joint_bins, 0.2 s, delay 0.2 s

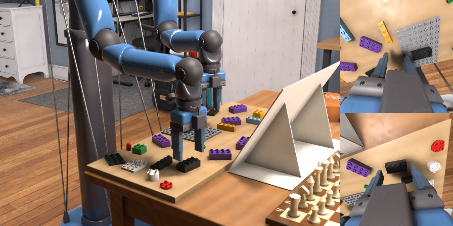R joints 2 14 76 0 -90 6, 508 -231 70, 0 0 -100, -13 -99 0, 75. L joints -24 -5 102 0 -98 -4, 369 79 94, 0 -1 -100, -47 -88 0, 44. Torso joints 756. Base. Camera 1198 -1174 561, -59 74 -31, 78 62 -1

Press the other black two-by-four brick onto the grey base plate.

128 128 128 128 128 128 203 140 129 129 126 126 170 118 128 128 128 128
